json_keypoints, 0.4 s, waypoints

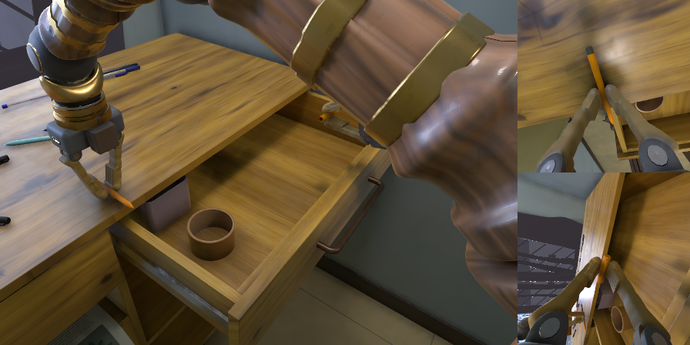R 548 218 193, 78 53 -33, -26 -19 -95, 10. L 446 611 151, 0 0 -100, 69 -72 0, 7. Camera -9 454 522, 77 -14 -62, -16 -99 3
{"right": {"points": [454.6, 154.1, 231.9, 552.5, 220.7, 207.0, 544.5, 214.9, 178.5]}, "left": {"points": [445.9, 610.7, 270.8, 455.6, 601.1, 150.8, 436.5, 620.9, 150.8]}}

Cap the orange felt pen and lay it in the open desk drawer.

{"right": {"points": [454.4, 153.9, 231.8, 550.9, 219.6, 202.1, 545.7, 215.7, 183.2]}, "left": {"points": [455.8, 550.3, 304.9, 462.9, 545.4, 184.8, 445.2, 555.2, 185.0]}}
